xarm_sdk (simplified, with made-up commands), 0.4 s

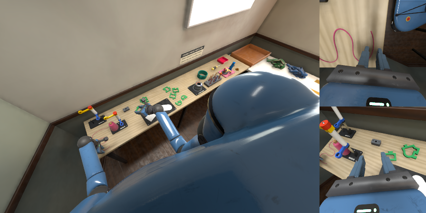R 573 -152 158, 71 41 -57, 50 -87 0, 47. L 487 231 21, 0 -1 -100, -98 19 0, 24. Base. Camera 89 -40 895, 46 -31 -83, -56 -83 0
right.set_servo_cartesian([573.2, -152.2, 158.2, -179.9, -55.0, 30.0])
right.set_gripper_position(427)
left.set_servo_cartesian([487.1, 231.1, 21.2, 180.0, -0.3, -100.8])
left.set_gripper_position(213)
base.move(0.0, 0.0, 0.0)

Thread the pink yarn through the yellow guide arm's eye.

right.set_servo_cartesian([573.3, -152.3, 158.1, -179.9, -55.0, 30.0])
left.set_servo_cartesian([487.5, 230.8, 9.7, 180.1, -0.3, -100.6])
base.move(-0.1, 0.1, 0.0)
